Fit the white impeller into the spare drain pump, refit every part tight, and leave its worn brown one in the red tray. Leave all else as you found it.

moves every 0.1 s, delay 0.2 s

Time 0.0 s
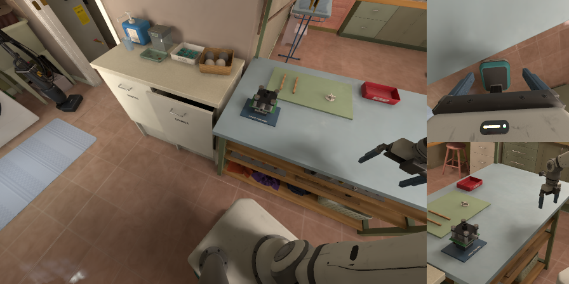C558 R642620297500600500572500431110e578514250

hold
B502500502
B508500507
B517500514
B525501524
B532501532
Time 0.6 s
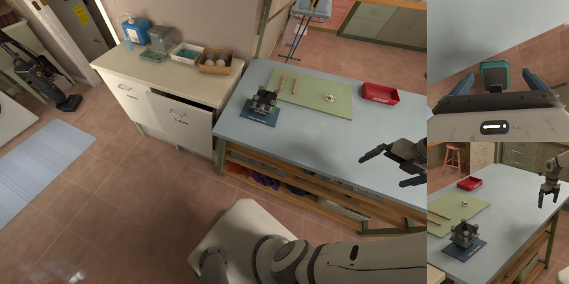C558 R642620297500600500572500431110e577514250

R500500501 B539501539
B545502545
R500501502 B549503551
B551504555
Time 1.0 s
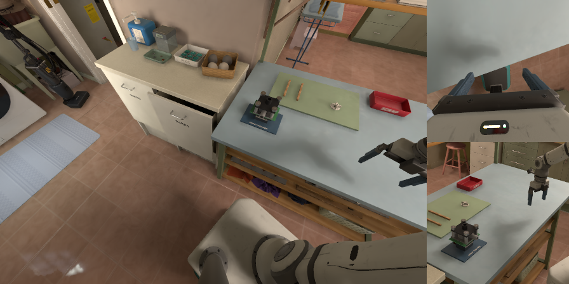C558 R642620298500600500572500431110e577514249

B551505555
B550505551
B547506547
B542507540
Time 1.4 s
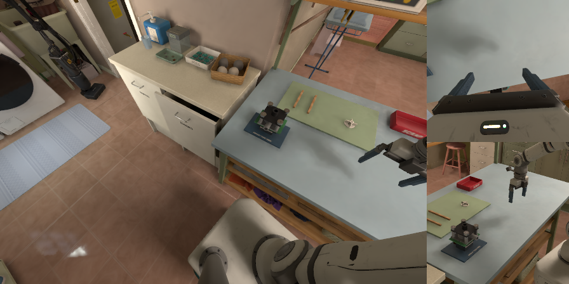C558 R642620298500600500572500431110e576514248

B537508531
B530508519
B523509508
R500499498 B514510499
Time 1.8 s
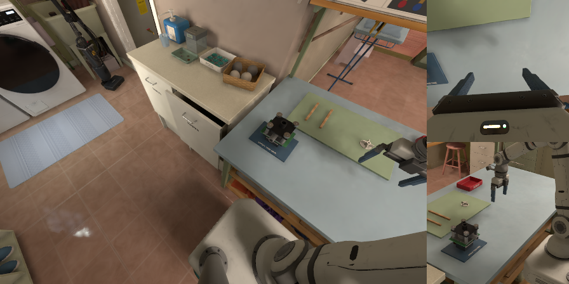C558 R642620298500600500572500431110e578514250

hold
hold
hold
R500500500
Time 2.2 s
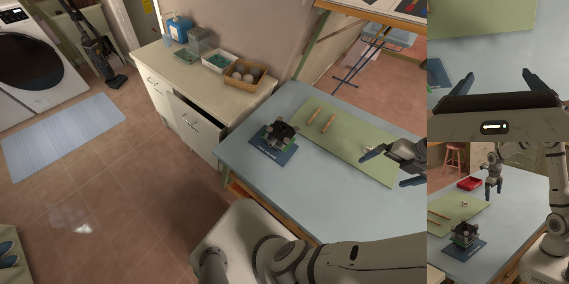C558 R642620297500600500572500431110e577514250

hold
hold
hold
R491498508500513500460 B500500500
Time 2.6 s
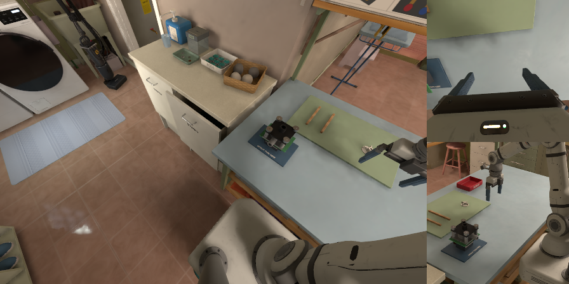C558 R642620297500600500572500431110e578514250

R480495518500527500460
R469493529500539500460
R462493534500547500460
R459494537500551500460
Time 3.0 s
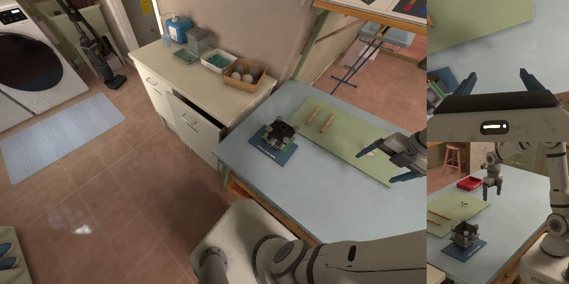C558 R637619302500600500552500415094e576514251

R458494538500552500460
R459494538500552500461
R459495538500552500500
R458496538501552500500
